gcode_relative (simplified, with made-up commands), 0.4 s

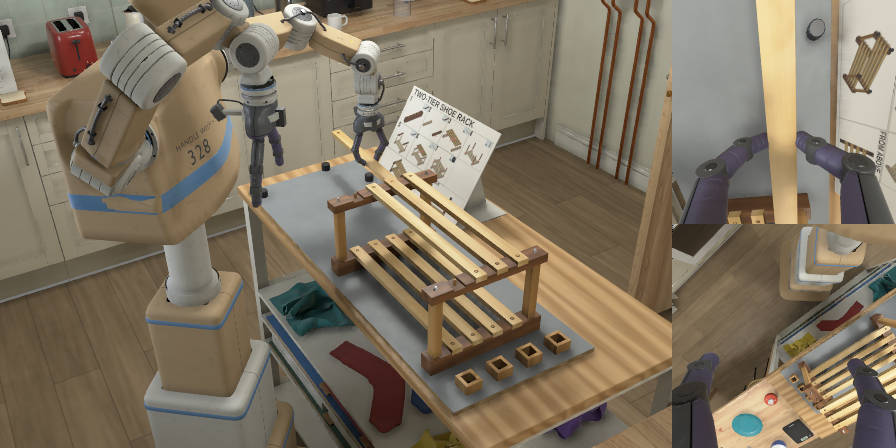R 283 -200 526, 0 0 -100, 0 100 0, 126, tips 0 -74 146, 0 74 147. L 326 593 158, 1 0 -100, 80 60 1, 21, tips 0 17 145, 0 -20 146. Base. Camera 665 -1327 1161, -19 83 -53, 98 20 -5

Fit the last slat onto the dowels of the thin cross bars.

T2 G91 G1 X2.5 Y-8.2 Z93.1 A0.0 B0.0 C0.0 S6.2
